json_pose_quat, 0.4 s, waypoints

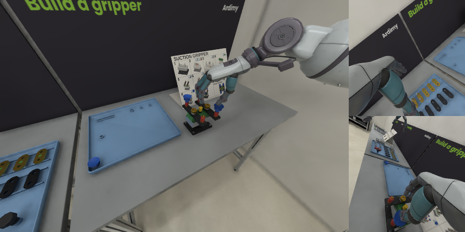R 578 -263 184, 6 12 -99, 40 91 14, 48, tips 22 24 153, 33 92 155, 9 92 154. L 505 547 357, 0 0 -100, -100 0 0, 119, tips 21 14 152, 30 -130 154, 6 -130 154. Base. Head -15 42. Camera 237 -21 445, 72 -19 -67, -26 -97 0
{"right": {"position": [0.578, -0.263, 0.184], "rotation": [0.019, 0.205, 0.976, 0.067], "gripper": 0.048, "thumb": [0.022, 0.024, 0.153], "index": [0.033, 0.092, 0.155], "middle": [0.009, 0.092, 0.154]}, "left": {"position": [0.505, 0.547, 0.357], "rotation": [0.001, -0.707, 0.707, -0.001], "gripper": 0.119, "thumb": [0.021, 0.014, 0.152], "index": [0.030, -0.130, 0.154], "middle": [0.006, -0.130, 0.154]}, "base": [0.000, 0.000, 0.000], "head": [-0.260, 0.728]}

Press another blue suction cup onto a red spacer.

{"right": {"position": [0.578, -0.265, 0.169], "rotation": [0.019, 0.205, 0.976, 0.070], "thumb": [0.022, 0.023, 0.153]}, "left": {"rotation": [0.000, -0.707, 0.707, 0.000]}, "head": [-0.258, 0.727]}
